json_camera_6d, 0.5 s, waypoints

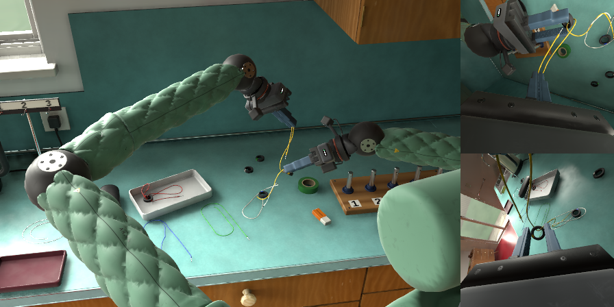R 161 39 1241, -88 37 31, 35 4 94, 28. L 161 -83 1237, 68 55 49, -68 21 70, 0. Camera 889, -2 -83 -56
{"right": {"position": [0.161, 0.039, 1.241], "rotation": [-0.331, -0.930, 0.161, 0.346, 0.039, 0.937], "gripper": 0.028}, "left": {"position": [0.161, -0.083, 1.237], "rotation": [-0.283, 0.808, -0.517, -0.680, 0.212, 0.702], "gripper": 0.000}}

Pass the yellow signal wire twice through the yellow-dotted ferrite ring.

{"right": {"position": [0.159, 0.040, 1.239], "rotation": [-0.331, -0.930, 0.162, 0.347, 0.039, 0.937], "gripper": 0.000}, "left": {"position": [0.160, -0.073, 1.234], "rotation": [-0.265, 0.900, -0.346, -0.697, 0.070, 0.714], "gripper": 0.000}}
